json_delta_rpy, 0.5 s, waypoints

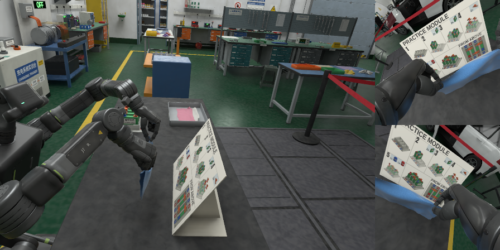R 620 -96 1007, -1 15 -99, 100 -1 -1, 0, tips 17 41 123, 17 56 125, 7 45 63, -10 44 55, -22 42 50. L 618 106 1008, -1 -19 -98, -100 0 1, 0, tips 17 -38 124, 17 -51 123, 7 -45 63, -10 -43 56, -22 -42 51. Base. Camera 698 -784 1513, 7 90 -44, 100 -4 8

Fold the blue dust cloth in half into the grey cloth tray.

{"right": {"position": {"x": 34.4, "y": 5.4, "z": 17.1}, "rotation": {"roll": -0.5, "pitch": -0.3, "yaw": 0.0}, "thumb": {"thumb_x": 0.4, "thumb_y": 13.6, "thumb_z": -5.2}, "index": {"index_x": 1.1, "index_y": -14.3, "index_z": -6.1}, "middle": {"middle_x": -0.1, "middle_y": 0.6, "middle_z": -0.5}, "ring": {"ring_x": -0.1, "ring_y": 0.1, "ring_z": -0.2}, "little": {"little_x": 0.2, "little_y": -0.1, "little_z": -0.3}}, "left": {"position": {"x": 34.8, "y": 6.1, "z": 17.5}, "rotation": {"roll": 0.0, "pitch": -0.7, "yaw": 0.0}, "thumb": {"thumb_x": 4.0, "thumb_y": -36.0, "thumb_z": -19.4}, "index": {"index_x": 6.0, "index_y": 29.0, "index_z": -18.0}, "middle": {"middle_x": -0.1, "middle_y": 0.2, "middle_z": 0.1}, "ring": {"ring_x": 0.3, "ring_y": 0.3, "ring_z": 0.1}, "little": {"little_x": 0.6, "little_y": 0.6, "little_z": 0.6}}, "base": {"forward": 0.0, "left": 0.1, "turn_left": 0.0}}
